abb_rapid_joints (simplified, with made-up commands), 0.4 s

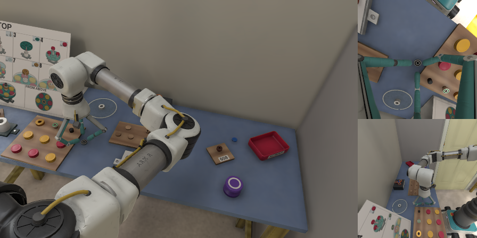R joints 81 20 -77 96 -104 99 159, 488 40 807, 0 0 -100, -7 100 0, 30, tips 0 -22 167, 19 10 167, -19 11 167. Torso joints 261. Base. Camera -39 -403 1573, 70 15 -70, 28 -96 8
MoveAbsJ [81.2,20.2,-77.4,95.9,-104.1,98.5,158.9], v10, fine, tool0;
g_MoveTo 30.3;
Set_thumb [0.0,-21.7,167.1];
Set_index [18.5,10.3,167.2];
Set_middle [-18.9,10.7,167.3];
Set_torso [261.1];
Set_base [0.0,0.0,0.0];

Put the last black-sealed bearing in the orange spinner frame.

MoveAbsJ [79.6,19.8,-78.6,94.8,-105.9,96.7,158.3], v60, fine, tool0;
g_MoveTo 30.7;
Set_thumb [0.0,-21.8,167.1];
Set_index [19.1,10.9,166.8];
Set_middle [-19.1,10.8,167.4];
Set_base [-0.1,0.1,0.0];
